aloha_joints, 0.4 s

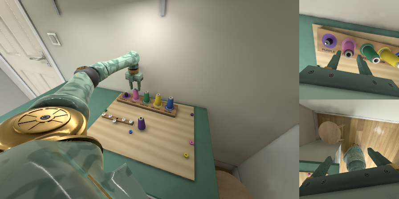R joints 105 74 -87 125 -124 119 -128, 388 -326 220, -1 0 -100, -65 -76 1, 110. L joints 79 69 -67 60 117 -110 52, 486 604 132, 0 0 -100, 44 -90 -1, 49. Torso joints 299. Base. Head 48 39. Camera 139 64 545, 52 58 -63, 74 -67 0
[1.377, 1.205, -1.163, 1.055, 2.043, -1.926, 0.901, 0.45, 1.839, 1.285, -1.520, 2.185, -2.157, 2.084, -2.237, 1.00, 0.299, 0.000, 0.000, 0.000, 0.839, 0.683]

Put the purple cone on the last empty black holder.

[1.362, 1.365, -1.182, 1.479, 2.130, -1.955, 1.190, 0.45, 1.839, 1.285, -1.520, 2.185, -2.157, 2.084, -2.238, 1.00, 0.299, 0.000, 0.000, 0.000, 0.837, 0.684]
